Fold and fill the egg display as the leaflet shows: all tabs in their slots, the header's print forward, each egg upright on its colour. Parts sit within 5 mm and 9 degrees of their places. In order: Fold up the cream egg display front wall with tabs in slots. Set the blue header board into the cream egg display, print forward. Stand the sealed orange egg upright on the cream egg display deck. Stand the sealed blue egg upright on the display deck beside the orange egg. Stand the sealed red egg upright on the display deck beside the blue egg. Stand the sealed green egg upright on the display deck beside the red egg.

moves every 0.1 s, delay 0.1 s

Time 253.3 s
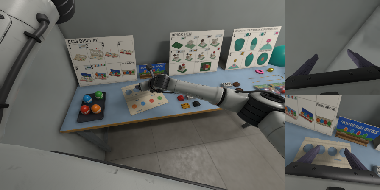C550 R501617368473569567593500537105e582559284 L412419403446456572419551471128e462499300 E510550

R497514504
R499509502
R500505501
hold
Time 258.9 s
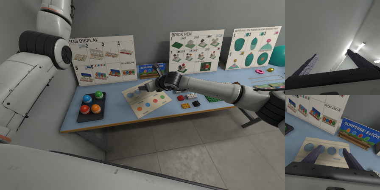C550 R504612364461569561584500554090e592553281 L497467409577470556522430432128e433535313 E510550

L527609488501512533500e484517497
L518604484500513529500e487514498
L511596480500513525500e488514498
L505586478499513522500e489511497
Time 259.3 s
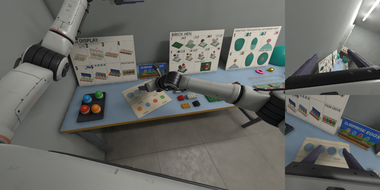C550 R504613364461569561584500554090e592553281 L508515404591509541539447425128e426543311 E510550

L500574479498512518500e491509497
L497561480498511514500e493508497
L497549482498509511500e495506498
L496534486498507508500e496502498
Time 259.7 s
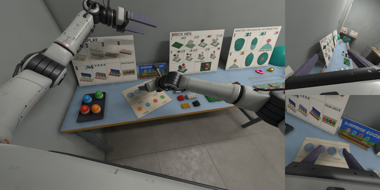C550 R504612364461569561584500554090e592553281 L508546394591533525538455419128e423547310 E510550

L498521490499504505500
L499509496
L500502499500501501500
hold
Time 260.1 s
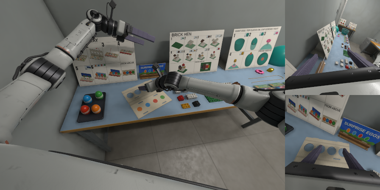C550 R504613364461569561584500554090e592553281 L508554391590539520537457418128e422548310 E510550

hold
R500500499500500500538
R502500498502501501500
R505499497504502502500 L500500500
